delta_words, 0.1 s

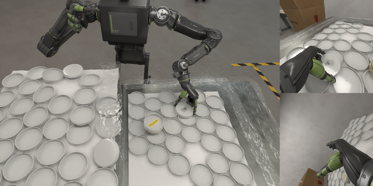R -213 400 784, 83 -14 -53, -54 3 -84, 96, tips 15 -12 123, 21 106 124, 4 106 125, -13 107 122, -28 104 102. L 243 838 649, -26 86 -43, -85 0 53, 64, tips 15 7 124, 15 -99 125, 6 -44 68, -10 -40 60, -21 -39 55. Camera 880, 0 74 67, 100 -1 0

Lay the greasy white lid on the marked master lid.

R right 0 tipaway 0 L up 13 close 15t500486502i500513502m500500498r500499497l500499498
